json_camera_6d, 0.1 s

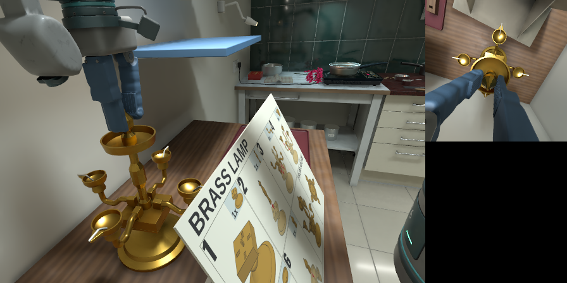R -147 -30 359, 6 89 44, -27 44 -86, 26. Base. Camera 412, -5 -89 -45
{"arm": {"position": [-0.147, -0.030, 0.359], "rotation": [0.961, 0.071, -0.266, -0.269, 0.443, -0.855], "gripper": 0.026}, "base": [0.000, 0.000, 0.000]}

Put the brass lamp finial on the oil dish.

{"arm": {"position": [-0.154, -0.032, 0.363], "rotation": [0.717, 0.285, -0.636, -0.695, 0.359, -0.623], "gripper": 0.000}, "base": [0.000, 0.000, 0.000]}
